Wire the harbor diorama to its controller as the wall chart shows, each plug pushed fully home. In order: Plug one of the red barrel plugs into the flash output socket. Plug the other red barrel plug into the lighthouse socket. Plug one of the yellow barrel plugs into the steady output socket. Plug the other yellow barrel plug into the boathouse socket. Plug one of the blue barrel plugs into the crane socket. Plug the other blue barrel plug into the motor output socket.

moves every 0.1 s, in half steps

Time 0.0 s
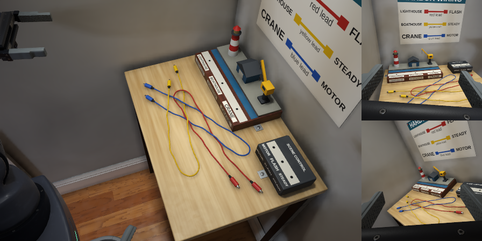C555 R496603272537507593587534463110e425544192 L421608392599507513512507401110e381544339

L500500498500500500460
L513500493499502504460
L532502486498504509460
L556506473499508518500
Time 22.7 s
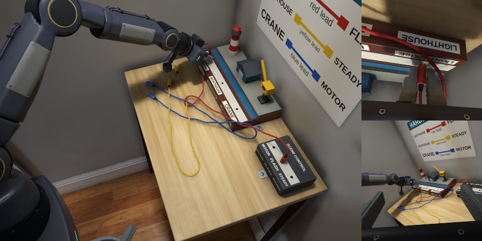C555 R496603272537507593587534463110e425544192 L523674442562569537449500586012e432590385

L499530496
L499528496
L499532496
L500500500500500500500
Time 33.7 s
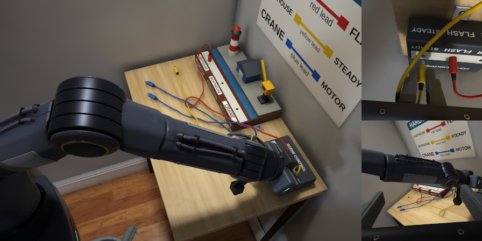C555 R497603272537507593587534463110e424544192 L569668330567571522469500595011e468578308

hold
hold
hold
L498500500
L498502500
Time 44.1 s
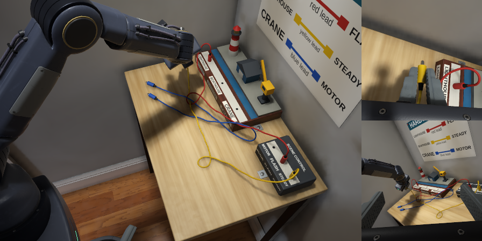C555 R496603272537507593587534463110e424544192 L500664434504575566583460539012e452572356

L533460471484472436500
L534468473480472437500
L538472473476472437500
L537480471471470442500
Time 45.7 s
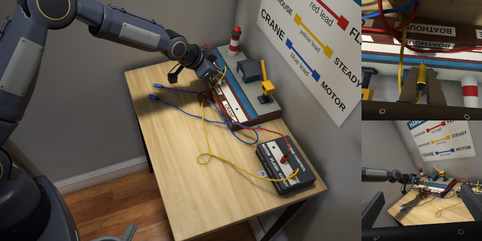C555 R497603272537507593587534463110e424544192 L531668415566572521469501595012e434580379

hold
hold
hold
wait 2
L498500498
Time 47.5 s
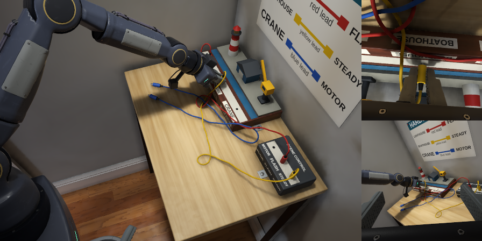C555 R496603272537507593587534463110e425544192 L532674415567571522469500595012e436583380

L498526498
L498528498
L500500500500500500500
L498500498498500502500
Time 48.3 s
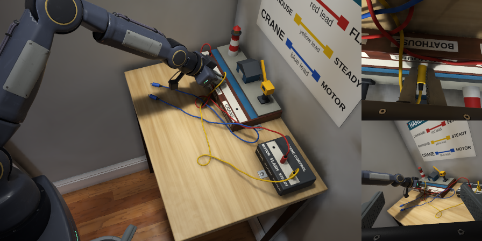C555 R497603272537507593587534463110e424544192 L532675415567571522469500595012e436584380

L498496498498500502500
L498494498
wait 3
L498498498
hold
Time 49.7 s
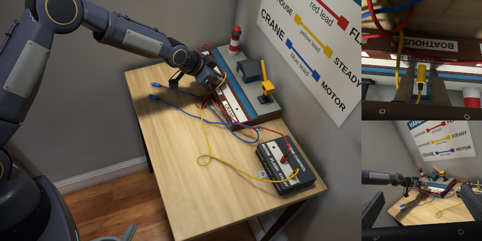C555 R497603272537507593587534463110e424544192 L532675415567572521469501595020e436583380

hold
hold
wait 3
L489482496
L476462492
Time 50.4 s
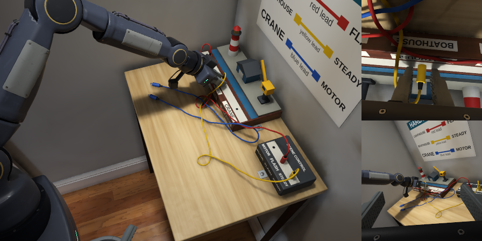C555 R497603272537507593587534463110e424544192 L531674415566572521469501595025e435582380

L455436490505500505500
L443424486512500512500
L441432489523500526500
L444448492532498541500e531426394
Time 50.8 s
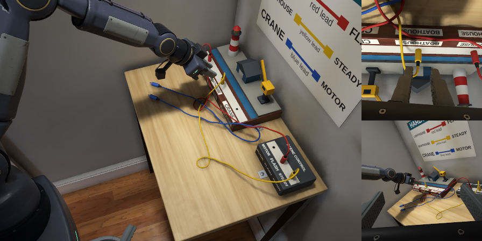C555 R496603272537507593587534463110e424544192 L523662413562574526469493595025e431567369

L445456498534500553500e542446397
L444466504532502561500e540470419
L444476506525506567500e537490446
L444486506517508570500
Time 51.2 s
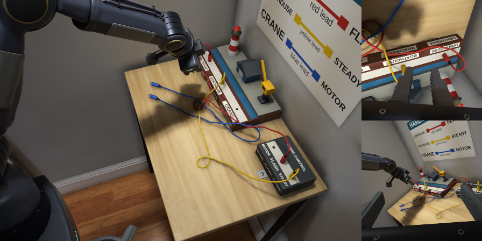C555 R497603272537507593587534463110e424544192 L510654413527586544483460590025e439559353

L445496508509510570500
L447504508505512570500
L449514508499512571500
L452522507495510572500
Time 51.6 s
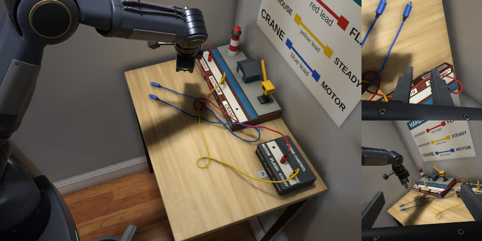C555 R496603272537507593587534463110e424544192 L499654415487588546512455589025e447565352

L455530508487508570500
L459536510478506567500
L459546510471502562500
L461554509466498557500
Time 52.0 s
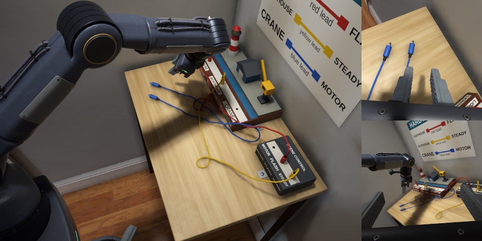C555 R497603272537507593587534463110e424544192 L491662416449579535532480593025e460584357

L467554508471498540500
L476548504481498520500
L486528501
L492510500500500502500
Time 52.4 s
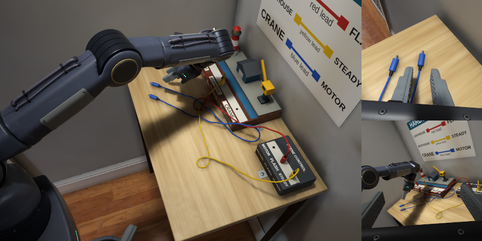C555 R496603272537507593587534463110e424544192 L486672418434572522533501594025e465601362

hold
hold
L485504505500502500500
L469512510500506500500
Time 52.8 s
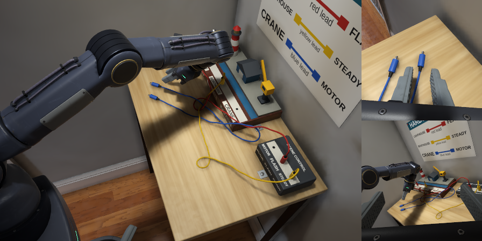C555 R497603272537507593587534463110e424544192 L485672418434571523533500594025e464600362

L454526517500510500500
L452540517500514500500
L464544513
L479542506
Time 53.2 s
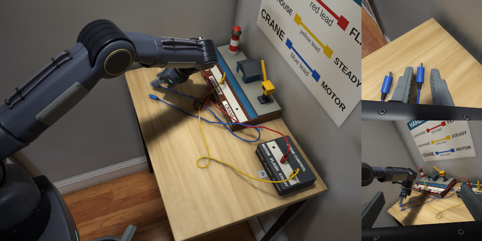C555 R496603272537507593587534463110e424544192 L476680421435571528540501591025e462596364

L490532502
L496522499
L498510498
hold
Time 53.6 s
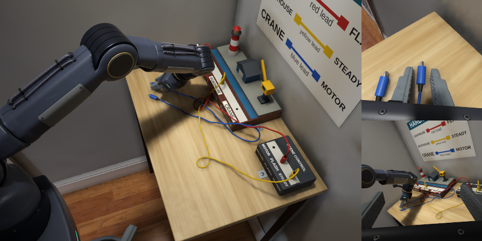C555 R497603272537507593587534463110e424544192 L475685422435571528540500591025e462599364

L498500498500502498500
hold
hold
L498500500500500500475
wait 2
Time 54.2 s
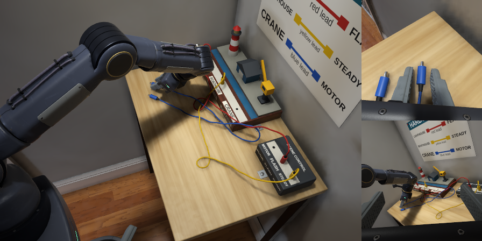C555 R497603272537507593587534463110e424544192 L475685422436571529541500591025e462598364

hold
hold
hold
hold
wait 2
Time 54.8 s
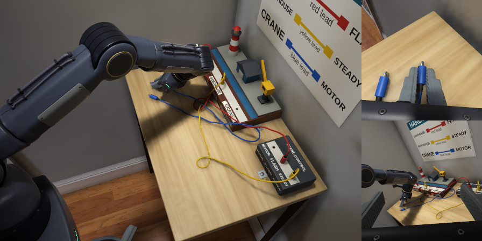C555 R497603272537507593587534463110e424544192 L475685422436571529541500591012e462598364

L502476498
L505450495504500497500
L522422486519500484500
L538412475537502471500
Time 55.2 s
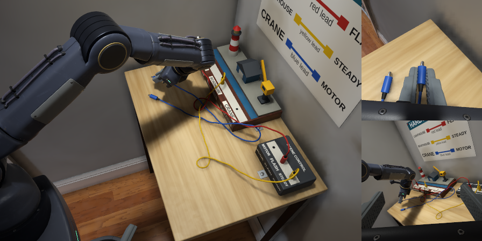C555 R497603272537507593587534463110e424544192 L478674420442573536541489591012e461590361

L557414465544502455500
L566430459545502445500
L572446458537500436500
L571460456528500432500
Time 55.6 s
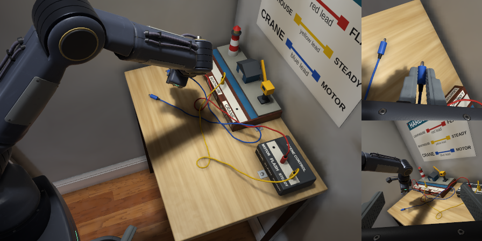C555 R497603272537507593587534463110e424544192 L490661413468576556532452582012e456570347

L577468455519498425500
L581476452508498423500
L579484455498498425500
L581490452488498425500
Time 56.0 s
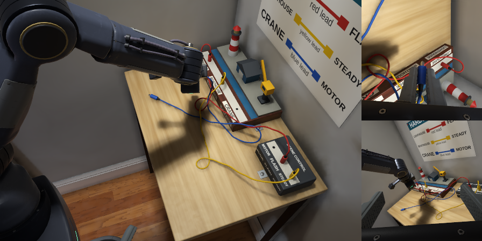C555 R497603272537507593587534463110e424544192 L509656403514577562495438578012e450560337

L581496454478500427500
L581504454469500431500
L581514454458502437500
L579524457450502442500
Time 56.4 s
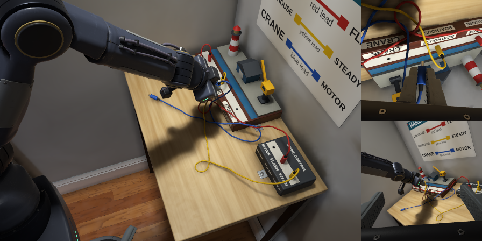C555 R497603272537507593587534463110e424544192 L526658393550575544471467590012e448559337

L579538463448504453500
L575548468450504463500
L556548483467502478500
L531542494488502490500
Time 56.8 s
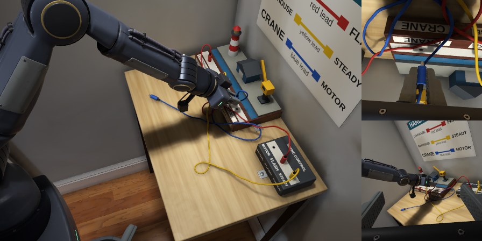C555 R497603272537507593587534463110e424544192 L540668388567571522469500595012e448569356

L513526495
hold
hold
hold
hold
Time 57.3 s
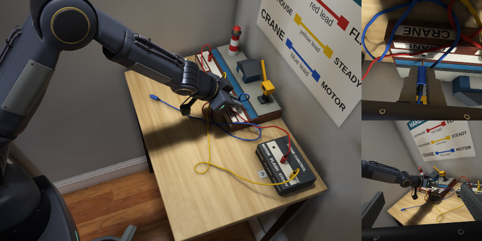C555 R497603272537507593587534463110e424544192 L541670388568570522469500595012e451572357

hold
L498500500
L498504502
L498506502
L498506500
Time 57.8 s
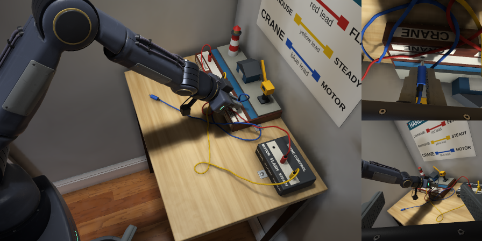C555 R497603272537507593587534463110e424544192 L541671388568570522469500595012e451572357

L498506500
L498508498
L498510500
L498512498
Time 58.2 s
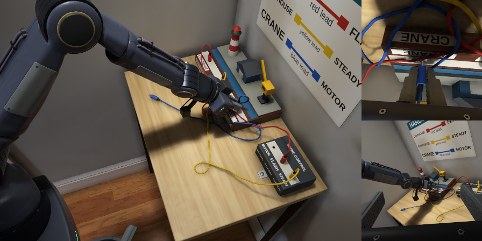C555 R497603272537507593587534463110e424544192 L541673388568570522469500595012e452573357

L498512500
L498514500
L498516500
L498520500
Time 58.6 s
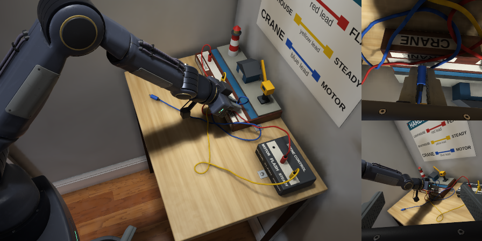C555 R496603272537507593587534463110e424544192 L541674388568569522469500595012e453574356

L498522500
L498526500
L498526500
L498500500500500502500
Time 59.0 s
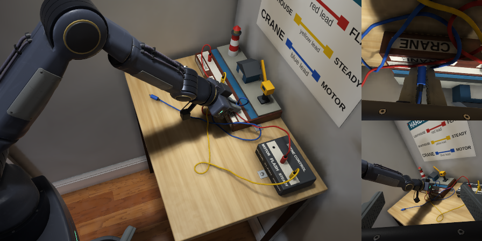C555 R496603272537507593587534463110e424544192 L541675388569569522469500595012e455575355

L498500500498500502500
hold
hold
hold
hold
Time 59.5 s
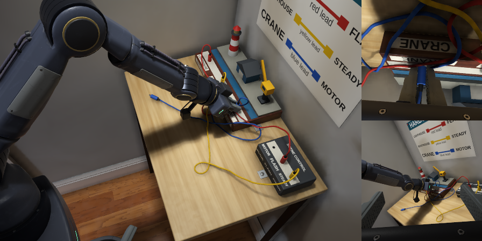C555 R497603272537507593587534463110e424544192 L541675388568570522469501595012e454575356

L498498500500500502500
L498496500
L498494500
hold
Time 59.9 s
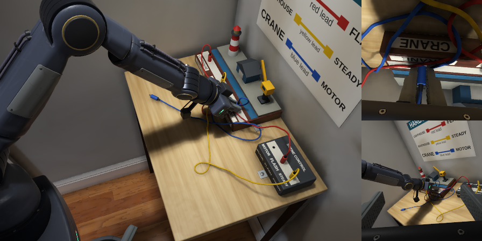C555 R497603272537507593587534463110e424544192 L541675388568570522469500595012e453574356

hold
L498498498
hold
hold
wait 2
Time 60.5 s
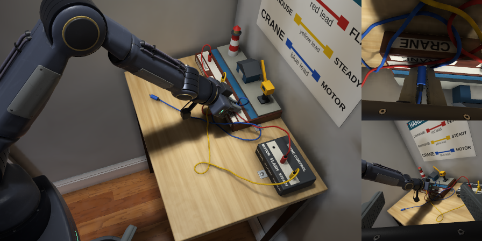C555 R497603272537507593587534463110e424544192 L541675388568570522469500595012e454574356

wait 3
L498498500500500500513
hold
L498496498
hold
L498498498
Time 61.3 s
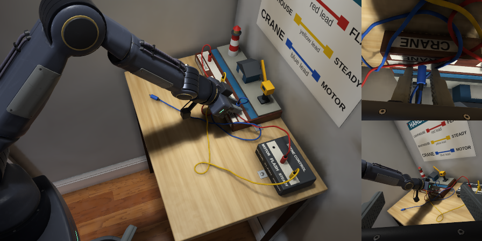C555 R497603272537507593587534463110e424544192 L541675388568570522469500595025e453574356

L498500500
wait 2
L498496498
L487482496
L474464493
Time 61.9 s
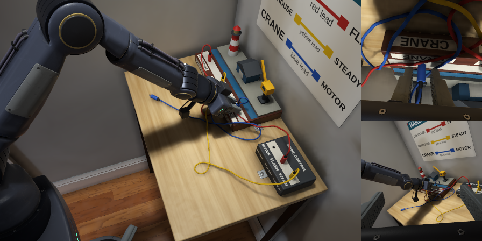C555 R497603272537507593587534463110e424544192 L540673388568570522469500595025e453573356

L454440494505498505500
L436426496512498512500
L427428499526500530500
L424444506535502546500
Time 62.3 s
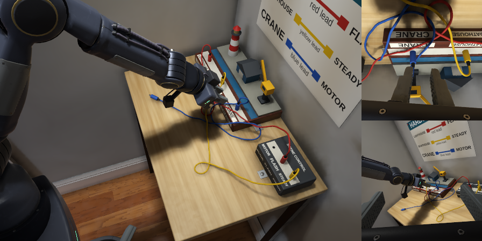C555 R496603272537507593587534463110e424544192 L527660387557576531470484594025e444560348

L425456514537504558500
L426468518533506565500
L429480521523510569500
L429488523515514570500
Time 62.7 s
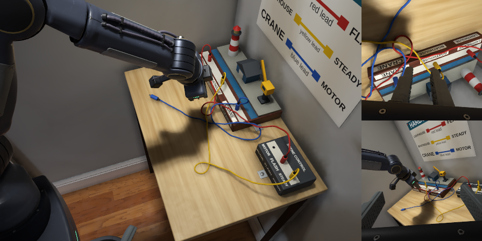C555 R497603272537507593587534463110e424544192 L512654391522587545490456589025e440556344

L428498526511518569500
L428506526507518570500
L433516525501516571500
L436522526497516572500
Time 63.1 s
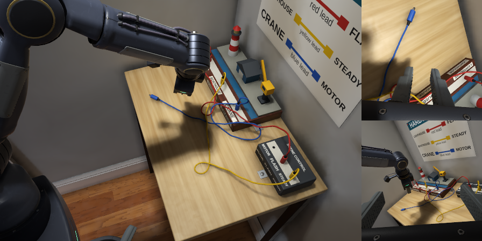C555 R496603272537507593587534463110e424544192 L499655395489587547520456587025e444560346

L442532525491514569500
L444538525484510568500
L449548522476506566500
L455554521472502558500
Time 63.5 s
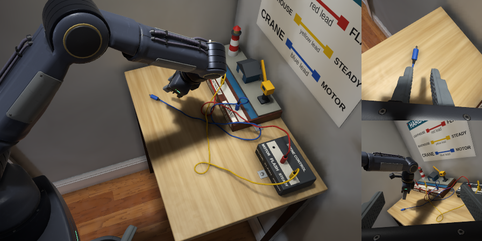C555 R497603272537507593587534463110e424544192 L487664401447576537544487589025e456574351

L464554517477500539500
L478540510489500516500
L486522503
hold
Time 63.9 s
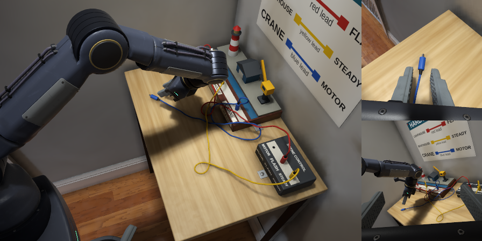C555 R496603272537507593587534463110e424544192 L483672403438572531545500589025e461585356

L498500500
hold
hold
hold
L487504505500502500500
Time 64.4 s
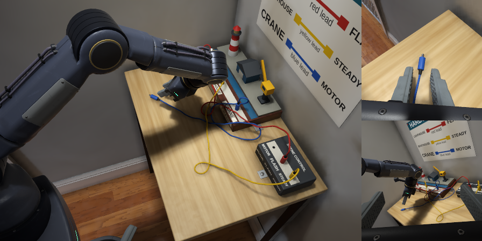C555 R497603272537507593587534463110e424544192 L483672403438572532545500589025e461585356

L474514513500506500500
L463530519500510500500
L463542521500512500500
L474544515500508500500
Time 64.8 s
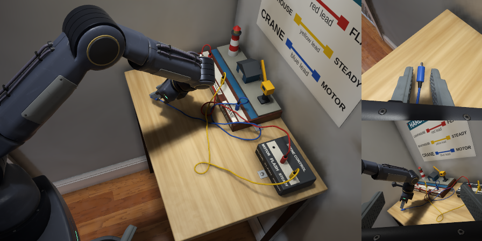C555 R496603272537507593587534463110e424544192 L477678406440572535550500586025e460584358

L485538507500504500500
L492528501
L496520501
L498510500
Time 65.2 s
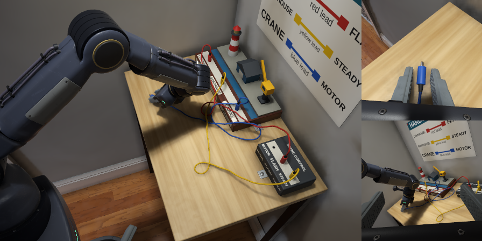C555 R497603272537507593587534463110e424544192 L475685407440572536552500585025e461587359

hold
hold
L500500498500500500475
hold
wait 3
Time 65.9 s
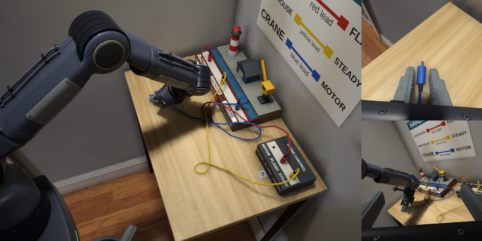C555 R497603272537507593587534463110e424544192 L475685407440572536552500585014e461588359

hold
hold
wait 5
L500478498
L505454495502500498500
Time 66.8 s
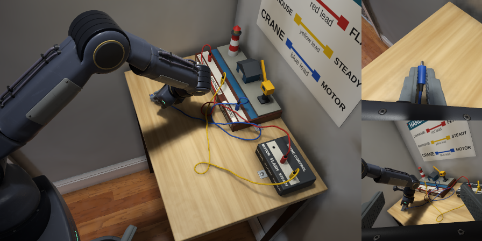C555 R497603272537507593587534463110e424544192 L475685407440572536552500585011e461587359

L521426484512500488500
L539416470524500475500
L561414454535500461500
L575424445537498450500
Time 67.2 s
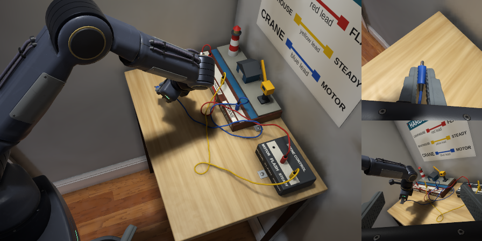C555 R496603272537507593587534463110e424544192 L483668402453574547550479584011e456573350

L584440439534496441500
L590450436527496436500
L593460434518496434500
L595468433511494431500
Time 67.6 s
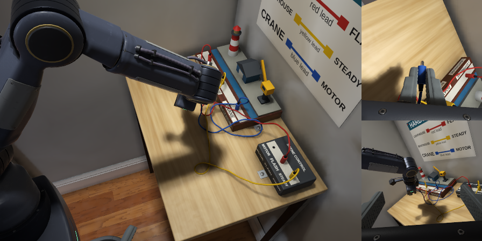C555 R497603272537507593587534463110e424544192 L499658391481577561533446578011e452562337

L595476433501494431500
L597482431493496430500
L599488431485496432500
L597494433479494433500
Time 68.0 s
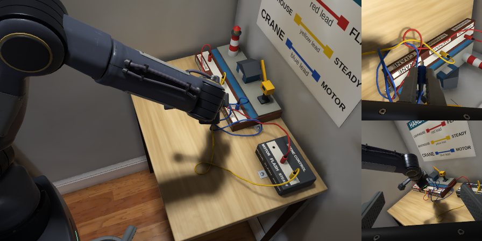C555 R497603272537507593587534463110e424544192 L520653377517577562500438578011e450559329

L599500433470496436500
L597508433462498440500e516512487
L598516435455498445500e526522495
L596526437450500450500e536532497
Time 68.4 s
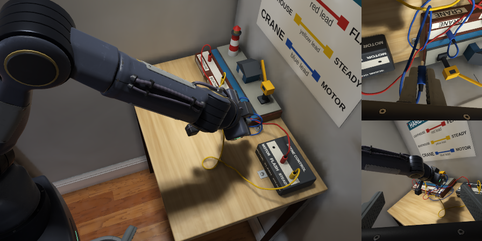C555 R497603272537507593587534463110e424544192 L541654363549574546474462589011e454561325

L590538447452500460500e546546506
L578550459460500473500e549556513
L554552476477500484500e544554508
L533542490491502494500e534542498
